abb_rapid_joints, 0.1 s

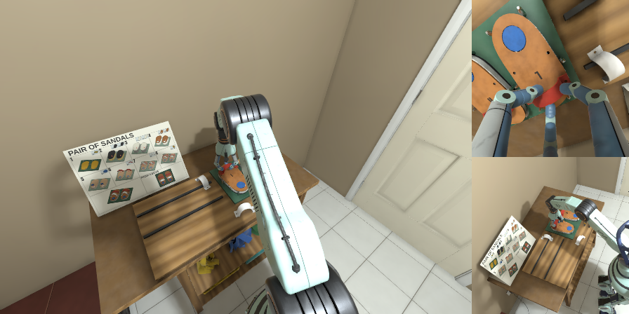R joints 37 47 72 5 55 -52, 472 -377 93, -1 0 -100, 98 20 -1, 32, tips 0 -22 146, 23 13 147, -20 12 147. Torso joints 278. Base. Camera 23 143 737, 46 -61 -65, -80 -60 0
MoveAbsJ [37.4,47.4,72.2,5.2,54.9,-51.6], vmax, fine, tool0;
g_MoveTo 31.6;
Set_thumb [0.0,-21.6,146.3];
Set_index [22.8,12.8,146.9];
Set_middle [-20.4,12.0,147.5];
Set_torso [278.0];
Set_base [0.0,0.0,0.0];

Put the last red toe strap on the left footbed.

MoveAbsJ [37.5,46.4,75.2,6.0,50.7,-52.9], vmax, fine, tool0;
g_MoveTo 28.9;
Set_thumb [0.0,-19.5,145.9];
Set_index [23.1,12.9,147.0];
Set_middle [-18.9,9.4,147.1];
Set_base [0.0,0.1,0.0];
